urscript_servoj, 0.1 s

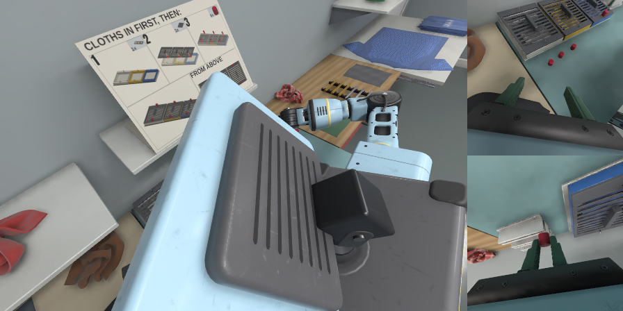R joints 100 87 -92 116 45 -53 -116, 504 -500 109, 63 -20 -75, 30 95 -1, 21. L joints 93 77 -76 136 77 -48 9, 425 213 154, 40 -52 -75, -79 -61 1, 79. Torso joints 436. Base. Camera 130 160 821, 44 -48 -76, -80 -59 -9
servoj([1.7464, 1.5199, -1.5987, 2.0331, 0.7831, -0.9279, -2.0222]) # right
rq_move(206) # right
servoj([1.6212, 1.3360, -1.3307, 2.3669, 1.3449, -0.8378, 0.1499]) # left
rq_move(71) # left
set_torso([0.436])
set_base([0.000, 0.000, 0.0000])

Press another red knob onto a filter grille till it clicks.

servoj([1.7470, 1.4039, -1.5771, 1.9783, 0.7770, -0.9583, -2.0123]) # right
rq_move(229) # right
servoj([1.6210, 1.3367, -1.3306, 2.3671, 1.3455, -0.8367, 0.1491]) # left
